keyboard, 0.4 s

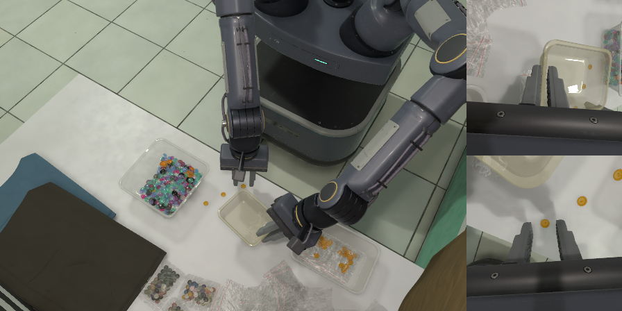R 17 935 481, 0 99 -12, -100 0 6, 29. L 60 877 318, -60 80 1, -63 -48 62, 7. Camera 968, -1 86 51, 100 1 0

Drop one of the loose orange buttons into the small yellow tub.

R> f19 s1 j1 L> x2
